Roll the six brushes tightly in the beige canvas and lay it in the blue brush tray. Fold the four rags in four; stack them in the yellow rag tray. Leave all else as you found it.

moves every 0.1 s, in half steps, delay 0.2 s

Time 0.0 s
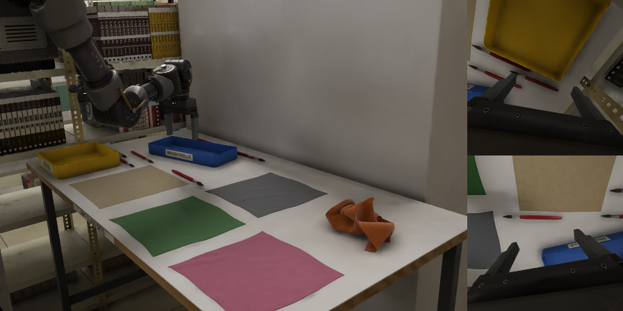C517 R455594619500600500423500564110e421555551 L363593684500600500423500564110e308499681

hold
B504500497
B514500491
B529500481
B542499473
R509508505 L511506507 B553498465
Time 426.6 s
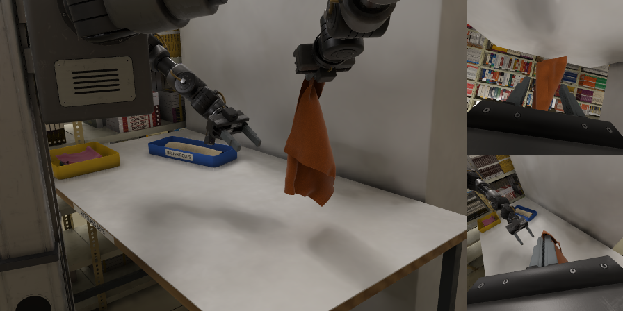C517 R542533506490544589599500511002e547481384 L508583543554542427581500559059e428520626

hold
hold
hold
L500500497500498500500
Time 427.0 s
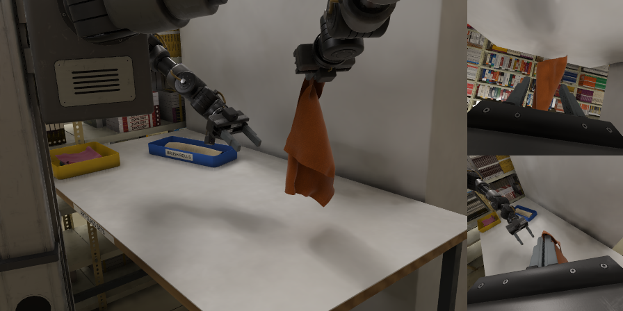C517 R542533506490544589599500511002e547481384 L508583543554542427581500559059e428520626

L497498487500494500500
L495498471500490500500
L491500456500484500500
L491500446500480500500
L489500443500478500500
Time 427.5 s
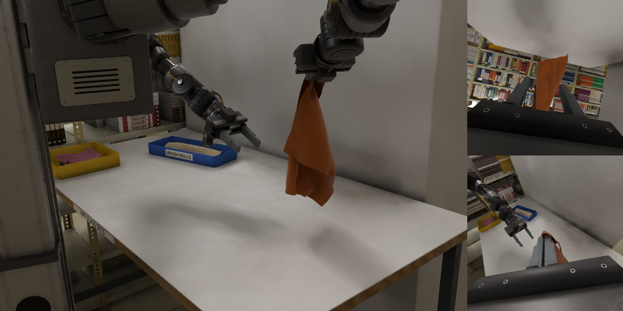C517 R542533506490544589599500511002e547481384 L508583540557542430578500563059e428521626

L490498442500478500500
L489500443500478500500
L490500442499478498500
L490500442499478498500e510578457
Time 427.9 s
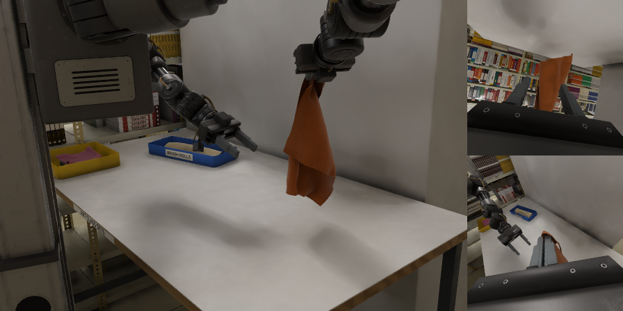C517 R542533506490544589599500511002e547481384 L506583529567543439568500574059e429529623

L490500445500478500500e508582451
L490500455500482500500e503574452
L493500468500486500500
L498500484
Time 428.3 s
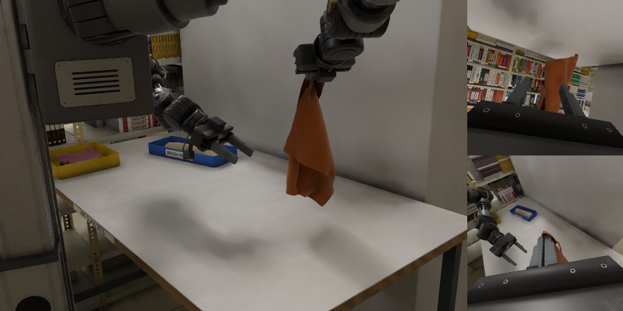C517 R542533506490544589599500511002e547481384 L504583518575542449556500583059e431543615

hold
L500500500
hold
hold
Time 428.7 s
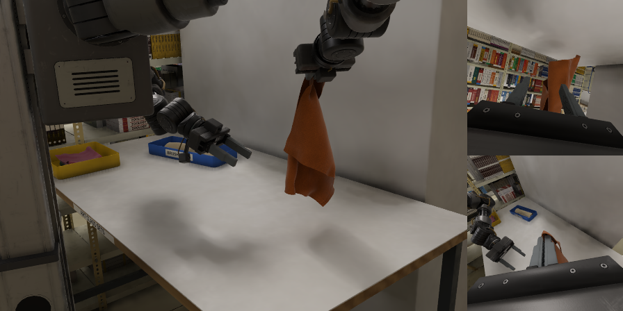C517 R542533506490544590599499511002e547481384 L503583515577542452552500585059e430551610

hold
hold
hold
hold
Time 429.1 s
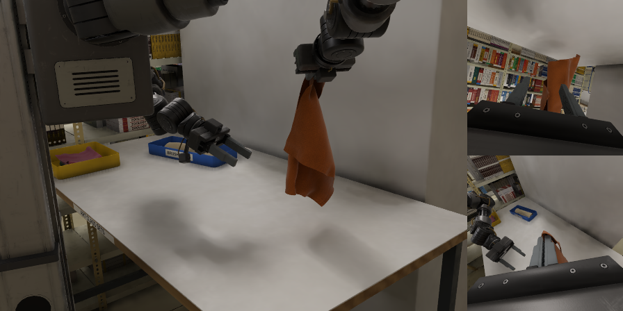C517 R542533506490544590599500511002e547481384 L503583515577542452552500585059e430551610

hold
hold
hold
hold
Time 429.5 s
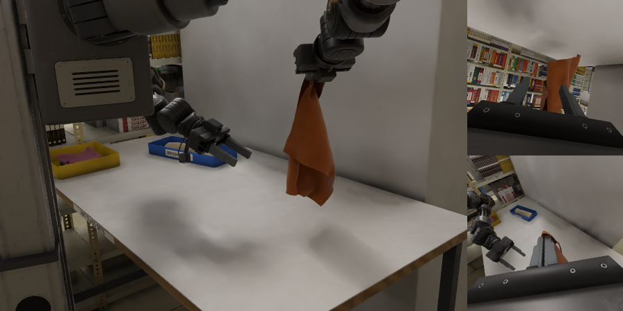C517 R542533506490544589599500511002e547481384 L503583515577542452552500585059e430551610

L505490496500498500500
L512480493500496500496
L520470487499496498500
L525464486499494498492
L526460485499494498500
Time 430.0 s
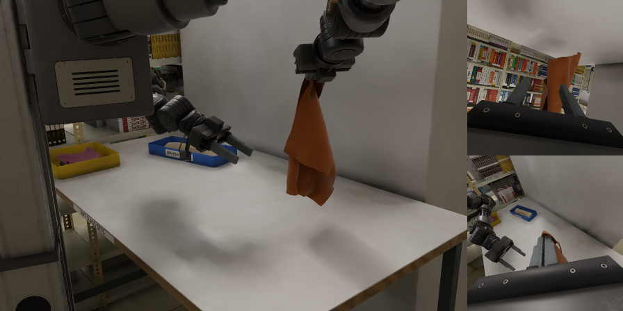C517 R542533506490544589599499511002e547481384 L505581514578542454551500586059e431552609

L526460485499494498497
L525460483500494497500
L525458483499492496496
L526460485
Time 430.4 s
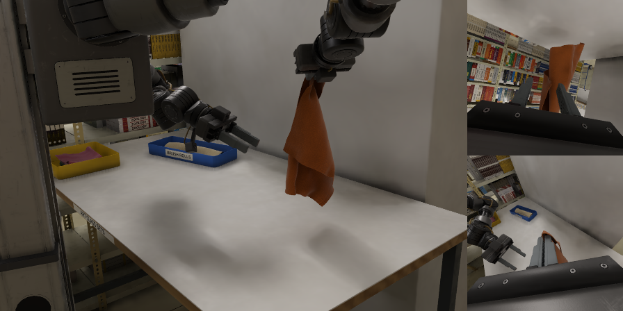C517 R542533506490544589599500511002e547481384 L510573511580541456548500588048e436554605

L526460485499494498496
L529460485499492498500
L528462484499492498500
L529464485499494498500
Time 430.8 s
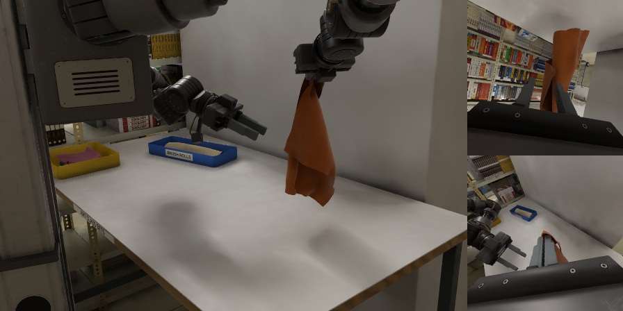C517 R542533506490544589599499511002e547481384 L515565508583539460544500590040e442558599

L531464484499496498496
L536468485500496497500e554492478
L536474485
L532480485
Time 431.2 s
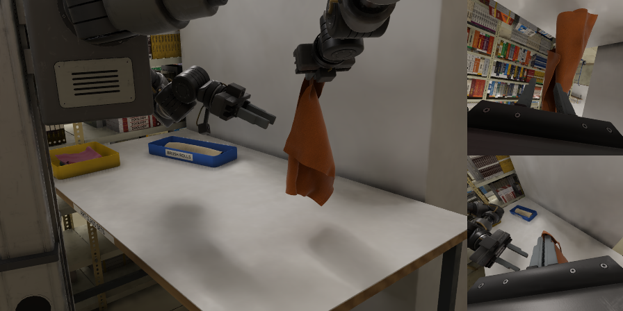C517 R542533506490544590599499511002e547481384 L521558505584538462540500591036e448563592

L523486490
L511492494
hold
L497500500
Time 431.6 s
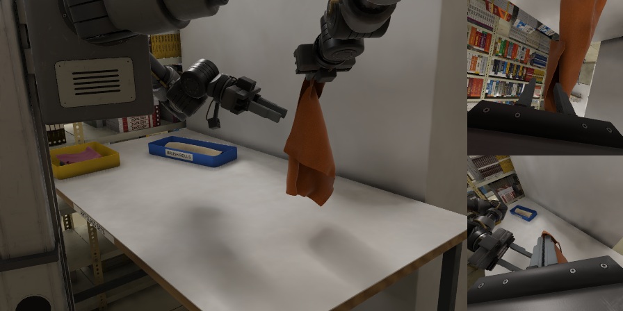C517 R542533506490544590599500511002e547481384 L527554502585538463540499592036e459558590

hold
hold
hold
hold
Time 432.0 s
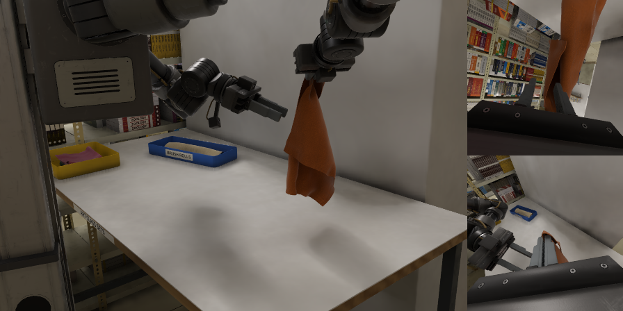C517 R542533506490544589599500511002e547481384 L526554502585538463540500592036e460556591

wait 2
L506500498
L512502499
L519504495
L521508494
L522508493
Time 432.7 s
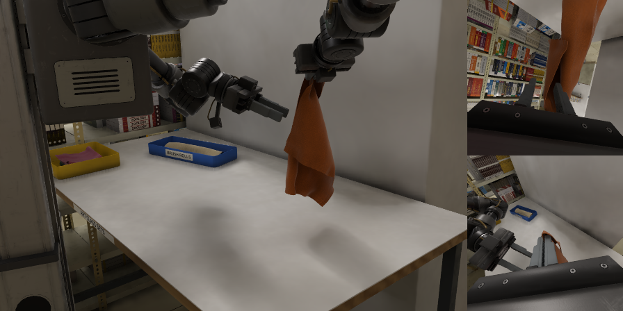C517 R542533506490544590599499511002e547481384 L528554502585537463540499592036e462554592

L521508491
L521508491
L521510491e531464504
L517508492e525470503
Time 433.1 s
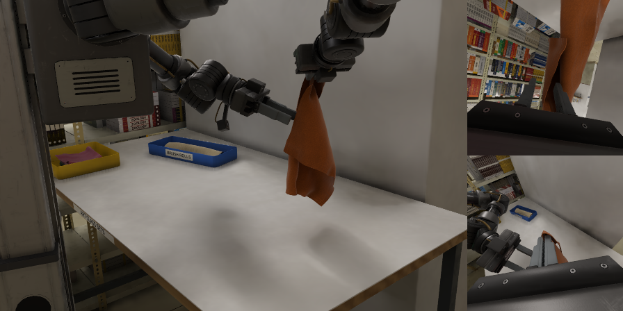C517 R542533506490544589599500511002e547481384 L532556501585538463540499592036e468548593

L511506494e517480502
L502508496498504501500e507484509
L498510501500508500497
L496516505500512500500
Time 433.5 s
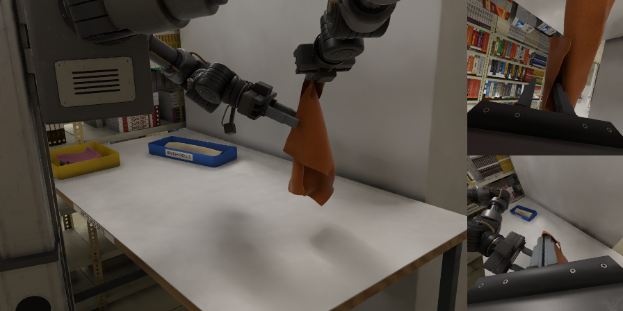C517 R542533506490544589599500511002e547481384 L536557499585538463540500592036e473543593

L495522506500514500496
L494524505500514500500
L491524505500514500500
L492522503500514500500
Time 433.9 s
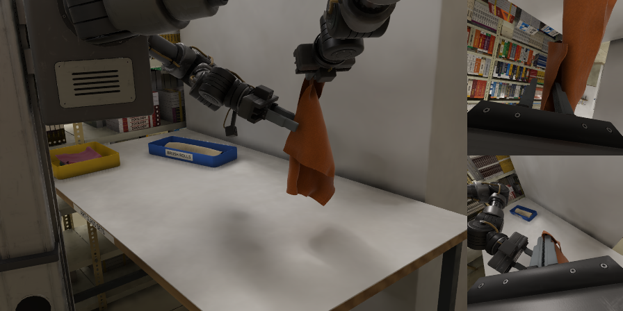C517 R542533506490544589599500511002e547481384 L535560500582537458546500589032e473538598

L492524506500516500500
L492524506500516500500
L492524506500516500500
L491522505500516500500
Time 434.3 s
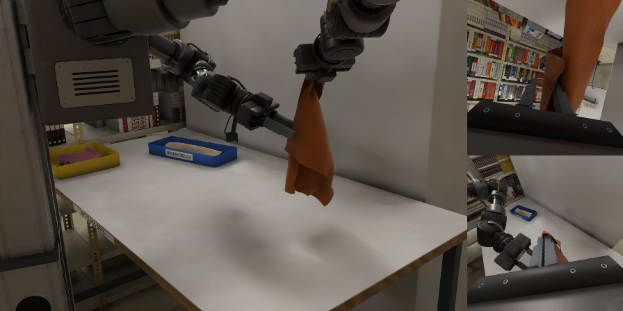C517 R542533506490544590599499511002e547481384 L534565500578537450554500584032e470535602

L491522505500516500500
L494518505501512502500e499482511
L495514504498510501500
hold
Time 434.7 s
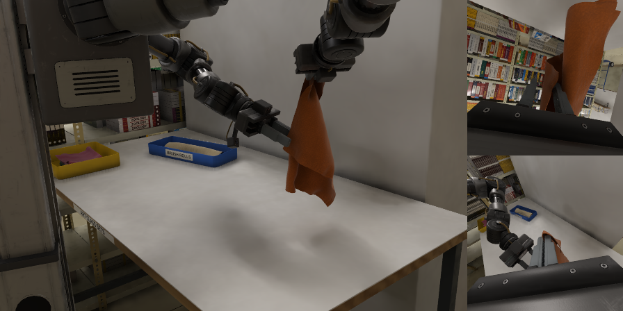C517 R542533506490544589599500511002e547482384 L532570502572537442563500578032e468533605

L498504501500502500500
hold
hold
hold
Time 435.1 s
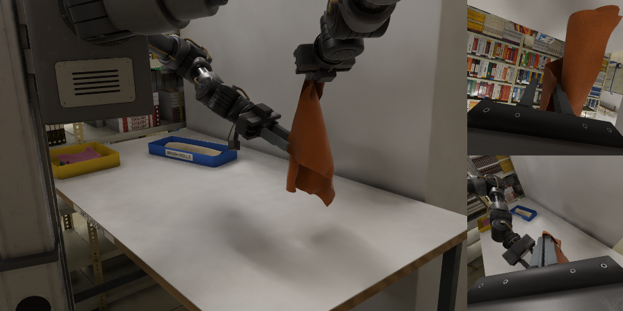C517 R542533506490544589599500511002e547481384 L532571502569537438566500575032e467531606

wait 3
L504500499
L507500499
L512502499
L512502496
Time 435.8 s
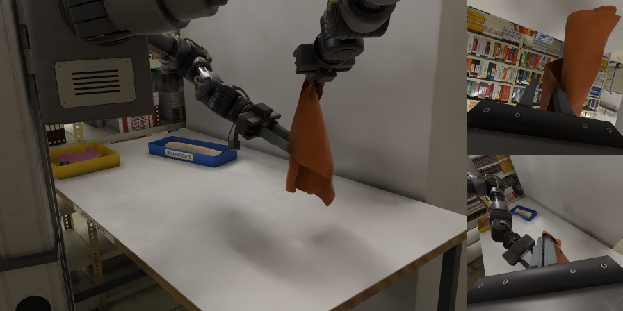C517 R542533506490544589599500511002e547481384 L532571502569537438566500575032e468531606

L515504493
L514502492
L509502493
L506502495
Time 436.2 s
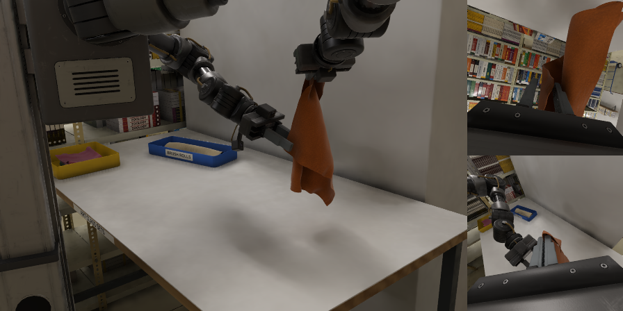C517 R542533506490544589599500511002e547481384 L534572501569537438566500575032e469531605

hold
hold
hold
hold
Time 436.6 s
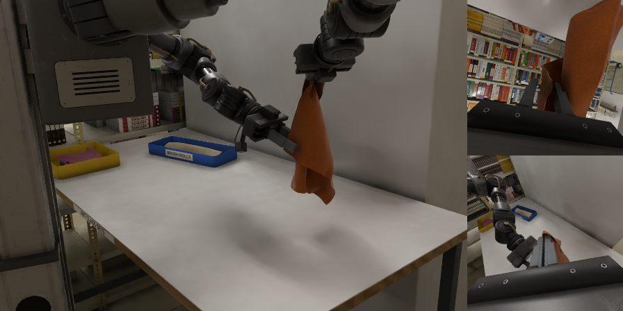C517 R542533506490544589599500511002e547481384 L536572500569537438566500575032e471532604

hold
hold
hold
hold
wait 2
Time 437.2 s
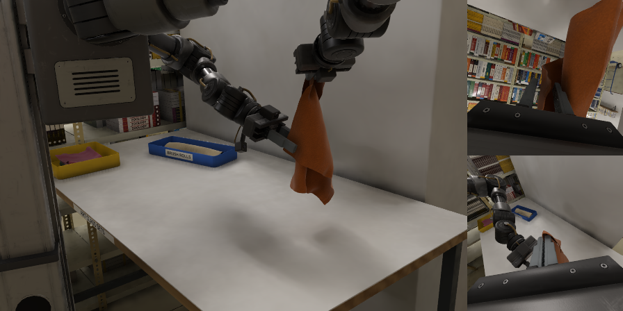C517 R542533506490544589599500511002e547481384 L536572500569537438566500575032e471532604

hold
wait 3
L500500500500500500490
hold
hold
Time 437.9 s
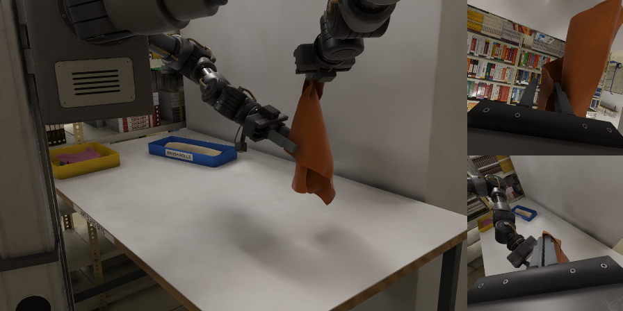C517 R542533506490544589599500511002e547481384 L536572500569537438566500575032e470532604

hold
L499498498500500500491
hold
hold
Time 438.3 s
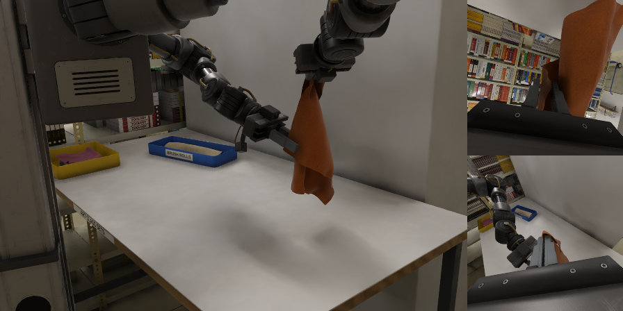C517 R542533506490544589599500511002e547481384 L536572500569537438566500575015e471532604

hold
L500500500500500500487
hold
hold
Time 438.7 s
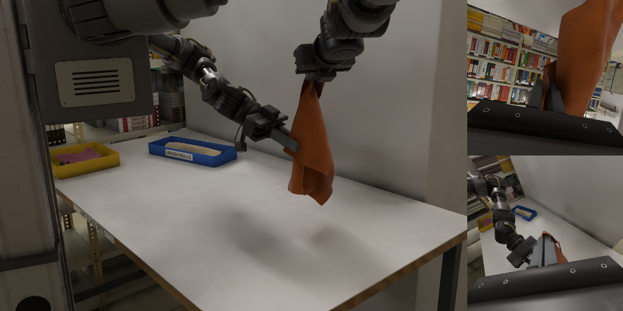C517 R542533506490544589599500511002e547481384 L536572500569537438566500575006e471532604

hold
hold
hold
hold
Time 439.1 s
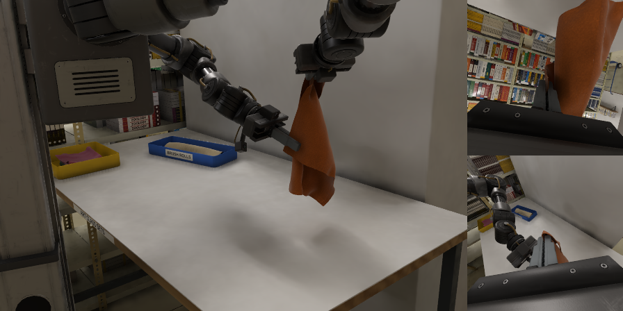C517 R542533506490544589599500511002e547481384 L536572500569537438566500575002e471532604

hold
hold
hold
hold
hold
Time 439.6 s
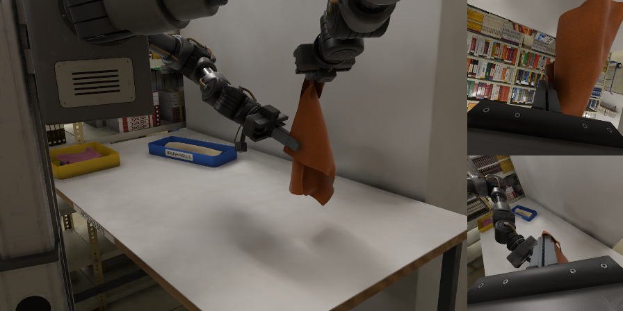C517 R542533506490544589599500511002e547481384 L536572500569537438566500575002e471532604

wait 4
R499500498498508501500 L495498504501500502500
R498502497494518502500 L491498507504502505500
R495502494491528502500e499478506 L484496512508502507500
R494502492491534502500e500472513 L481494515508502507500
